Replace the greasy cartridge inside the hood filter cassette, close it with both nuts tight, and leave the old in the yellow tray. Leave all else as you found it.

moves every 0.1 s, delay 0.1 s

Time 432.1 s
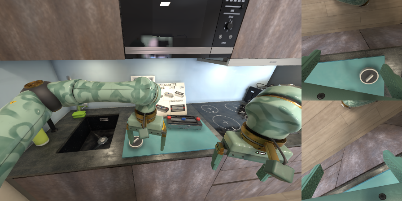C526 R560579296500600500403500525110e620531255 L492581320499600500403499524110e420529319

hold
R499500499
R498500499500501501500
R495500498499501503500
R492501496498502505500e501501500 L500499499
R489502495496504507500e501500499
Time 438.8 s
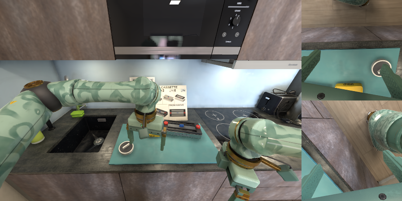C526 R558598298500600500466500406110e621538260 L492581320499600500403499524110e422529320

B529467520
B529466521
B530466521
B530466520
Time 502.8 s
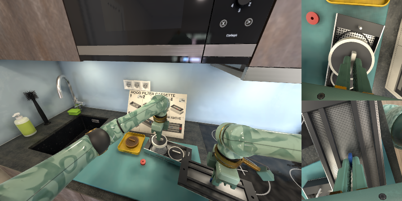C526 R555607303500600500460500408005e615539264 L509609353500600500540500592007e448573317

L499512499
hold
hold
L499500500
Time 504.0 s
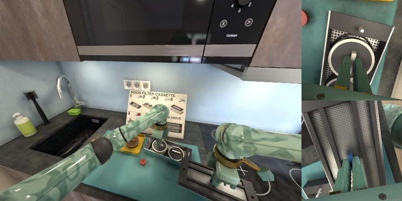C526 R555607303500600500460500408005e615539264 L509621353499600500540500592007e450580313

L500507499
L500506499
hold
hold
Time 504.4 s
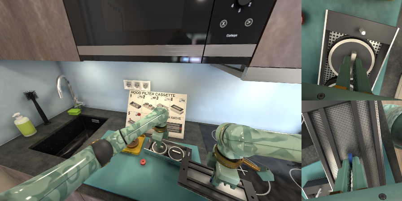C526 R555607303500600500460500408005e615539264 L509624353499600500540500592007e451581313

hold
L499501500500500499519
hold
L500501500
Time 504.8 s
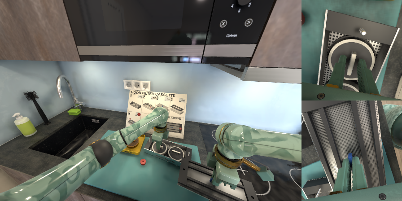C526 R555607303500600500460500408005e615539264 L509624353500600500540500592026e450582312

hold
L500493499
L500482499
L496470499500495500500
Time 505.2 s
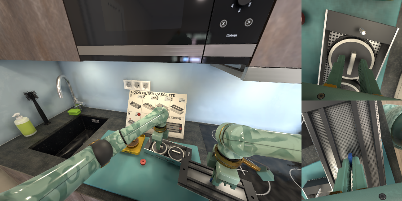C526 R555607303500600500460500408005e615539264 L509623353500600500540500592026e450581313

L491461499500487500500
R496499504 L482463498500474500520
R490499512 L471476497499459501500
R482499523 L463488496499449500500e459485506
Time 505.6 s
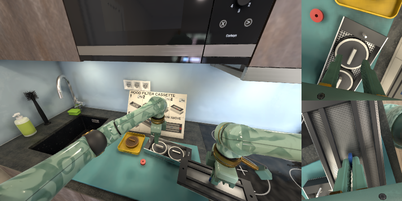C526 R553607305500600500460500408005e613539266 L502608352500600501505499600046e441572318

R475498532 L460493496499444500500e457487503
R471498537 L461495496498444500500e458486500
R470499539 L461496496498444500500e459485498
R469499539501500500500 L463496496499446500500e461485496
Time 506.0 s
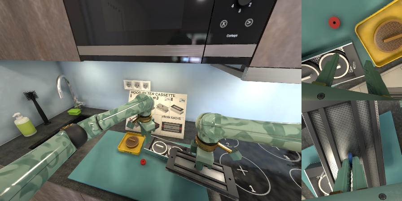C526 R542608320500600499460499408005e600540278 L486606351500600501432500573046e423566318

R469499539 L464496496499448500500e465485495
R469498539 L467496496499452500500e468486493
R470498538 L471496496499459500500
R472498536502500500500 L476497497499466500500
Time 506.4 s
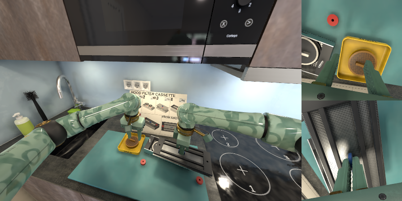C526 R531608334500600499460499408005e587541285 L474605350500600501402500519046e412562317

R475498532 L481497498499472500500
R480500525 L486498498500479500500
R486504518 L490499498500485500500
R492506512 L494499498500491500500
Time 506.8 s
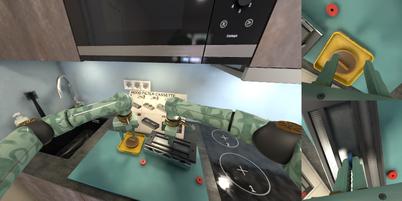C526 R521608347500600499460499409005e567545291 L466604349500600500402500479046e403558314

R497508505
R499507501 L500499499
hold
hold
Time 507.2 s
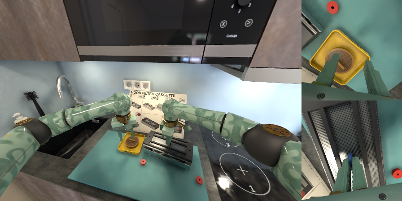C526 R520611349500600500460500409005e564547292 L465604349500600500403500476046e403557313

hold
hold
hold
R501498499
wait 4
R500500499500499500500
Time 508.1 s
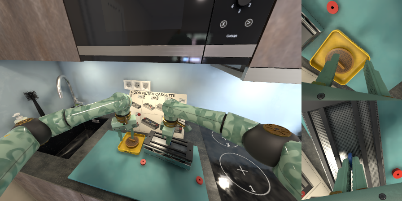C526 R520611349500600500460500409005e565547292 L465604349500600500403500476046e403557313

R500503499
R500505499
R500505499
R500504500
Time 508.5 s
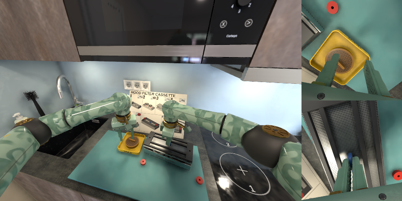C526 R520613348500600500460500408005e565548292 L465604349500600500403500476046e403557313

hold
hold
hold
R500505499
R500510499
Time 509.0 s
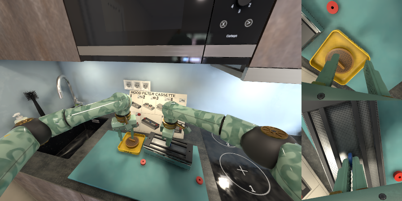C526 R520614349500600500460500408005e564549292 L465604349500600500403500476046e403557313

R499511499
R500508500
R500504499
R500501499500500500510
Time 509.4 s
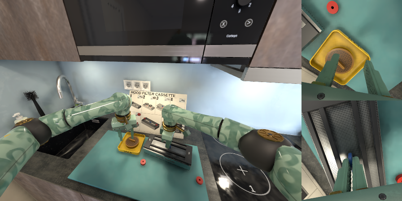C526 R520619349500600500460500408005e564551292 L465604349500600500403500476046e403557313

hold
hold
hold
R500497500
R500488500 L503500497500498500500
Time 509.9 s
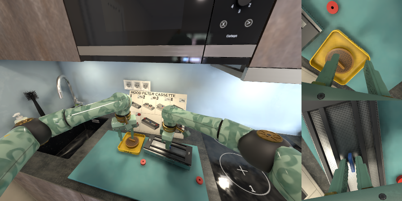C526 R520619348500600500460500408015e564551292 L465604349500600500403500476046e403557313

R501478498500497500531e505484500 L507502494500497500500
R508475490500483500500 L511503491500495500500
R515478482500467500500 L515504489500493500500
R520488477499454500500 L519505486500492500500
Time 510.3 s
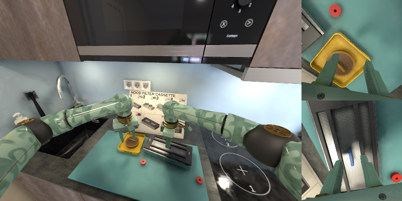C526 R521611347500600500470500405046e567546291 L468605347500600500404500472046e404557314

R523497474498447500500 L521506484500491500500
R524503472498444500500 L521506484500490500500e513504505
R524503471498443500500 L521506485500490500500
R524503471498443500500 L520506485499491500500
